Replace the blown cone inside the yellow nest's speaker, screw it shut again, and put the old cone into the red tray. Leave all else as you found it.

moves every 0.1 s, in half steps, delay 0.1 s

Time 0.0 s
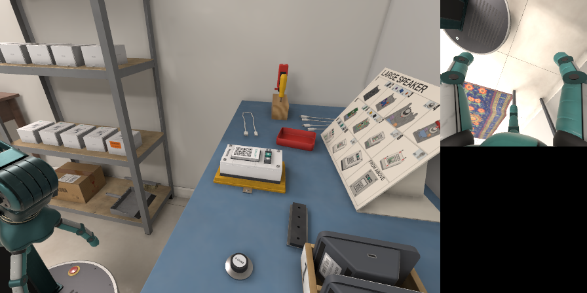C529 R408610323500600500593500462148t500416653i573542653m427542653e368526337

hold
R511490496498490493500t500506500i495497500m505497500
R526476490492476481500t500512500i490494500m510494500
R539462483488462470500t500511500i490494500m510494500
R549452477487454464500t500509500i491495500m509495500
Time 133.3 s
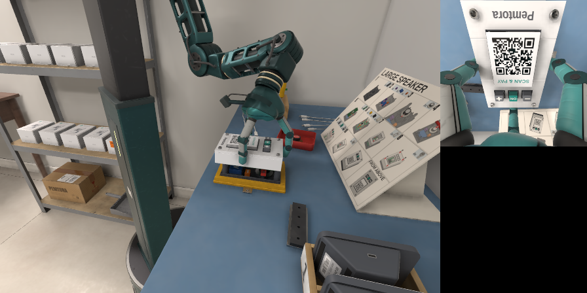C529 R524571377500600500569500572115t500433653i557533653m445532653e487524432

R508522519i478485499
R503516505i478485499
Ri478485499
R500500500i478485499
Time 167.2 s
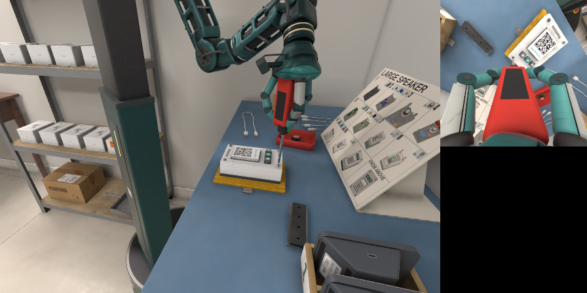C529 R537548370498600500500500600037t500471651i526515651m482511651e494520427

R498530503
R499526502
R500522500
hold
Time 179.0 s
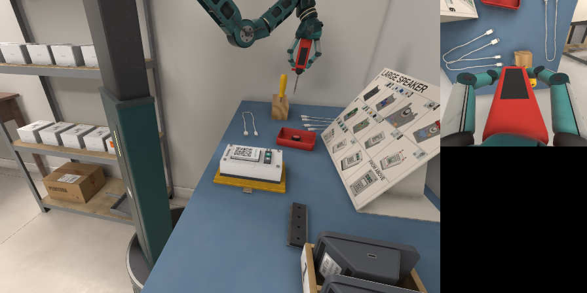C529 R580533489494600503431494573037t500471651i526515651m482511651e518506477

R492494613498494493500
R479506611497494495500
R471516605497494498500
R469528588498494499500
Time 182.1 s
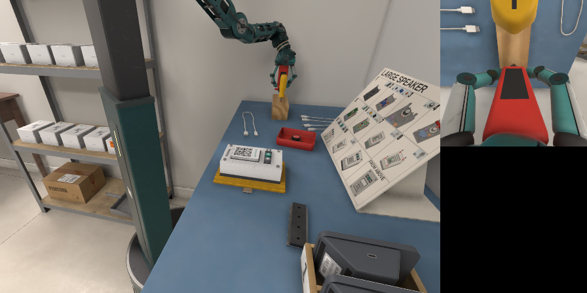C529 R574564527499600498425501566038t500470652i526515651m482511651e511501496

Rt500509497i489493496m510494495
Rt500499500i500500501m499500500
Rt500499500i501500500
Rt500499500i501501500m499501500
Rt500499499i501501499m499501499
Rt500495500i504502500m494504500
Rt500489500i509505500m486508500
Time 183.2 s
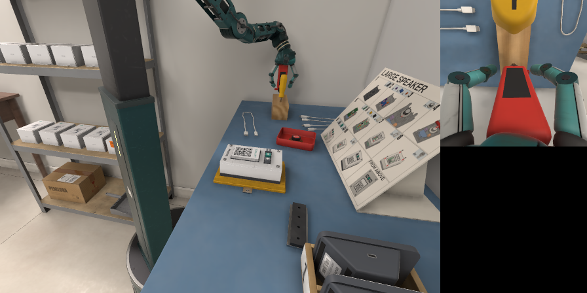C529 R574563527499600498425501566067t500458653i537521652m466520652e511501496

hold
hold
R500482500
R500458500
R500432500
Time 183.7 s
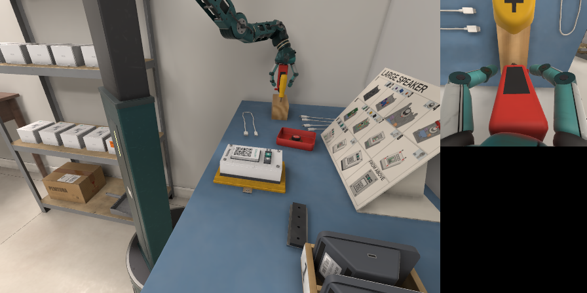C529 R574561527499600498425501566066t500459653i535520653m465520652e511501496

R500416500
R500408500
R500408500
R500414500
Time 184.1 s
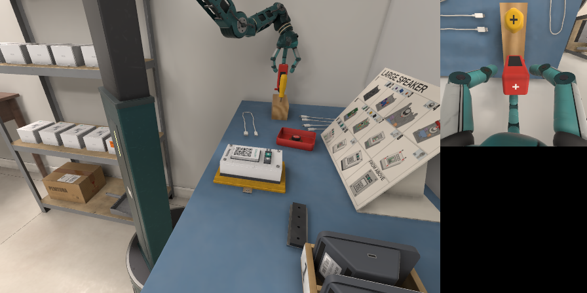C529 R574543527500600499425501566066t500459653i535520653m465520652e512500497

R500424500
R500440500
R500454500
R500474500
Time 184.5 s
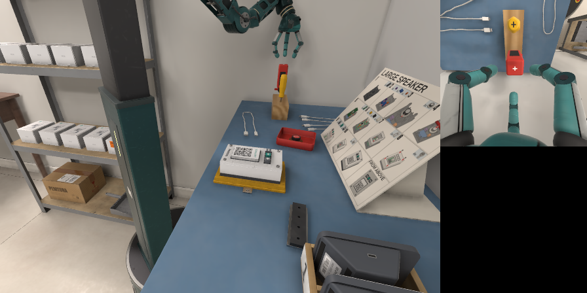C529 R574528527500600498425501566066t500459653i535520653m465520652e514496499

R500490500
hold
hold
hold
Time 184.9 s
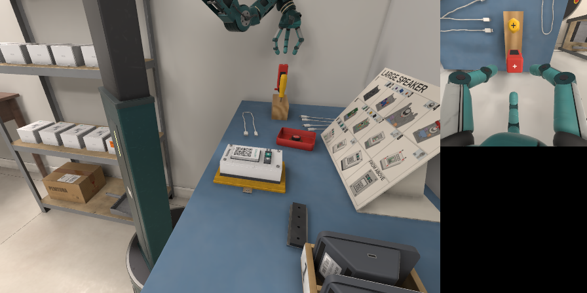C529 R574526527499600498425501566066t500459653i535520653m465520652e515494500

hold
hold
hold
hold
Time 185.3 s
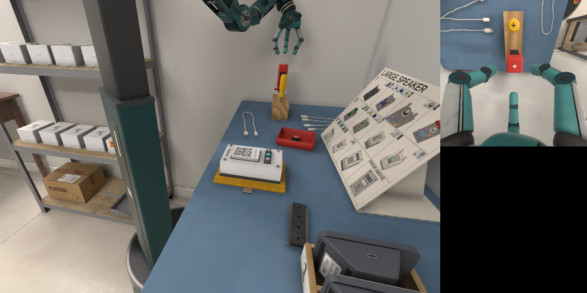C529 R574526527499600498425501566066t500459653i535520653m465520652e515494500

hold
hold
hold
hold
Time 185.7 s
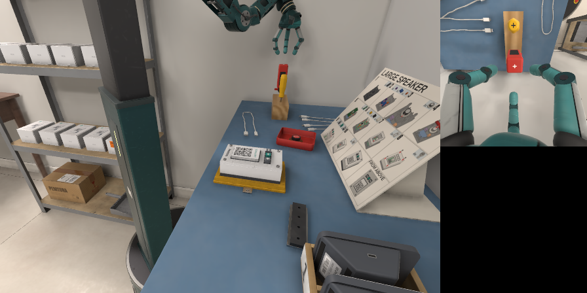C529 R574526527499600498425501566066t500459653i535520653m465520652e515494500

done
